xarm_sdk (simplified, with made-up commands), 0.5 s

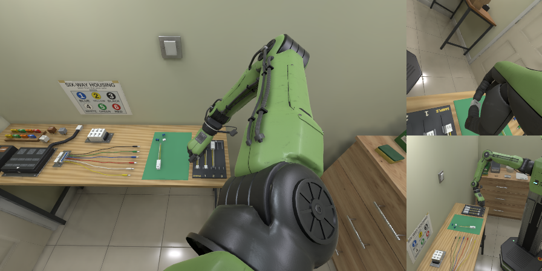R 356 -390 912, 15 6 -99, 16 98 8, 3, tips 18 34 106, 18 58 108, 6 44 65, -10 43 58. Head -55 48. Camera 95 -65 1522, 38 -55 -74, -82 -57 0
arm.set_servo_cartesian([355.6, -390.2, 912.2, 175.4, 8.1, 170.2])
arm.set_gripper_position(22)
arm.move_thumb(17.8, 33.7, 106.2)
arm.move_index(18.3, 58.1, 107.9)
arm.move_middle(6.4, 44.4, 65.1)
arm.move_ring(-9.9, 42.5, 57.8)
head.move(-55.0, 48.1)

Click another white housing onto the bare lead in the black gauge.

arm.set_servo_cartesian([328.3, -411.8, 870.7, 175.7, 7.7, 148.1])
arm.set_gripper_position(4)
arm.move_thumb(17.9, 35.7, 105.2)
arm.move_index(18.7, 54.9, 106.2)
arm.move_middle(6.4, 44.4, 65.3)
arm.move_ring(-9.9, 43.0, 57.2)
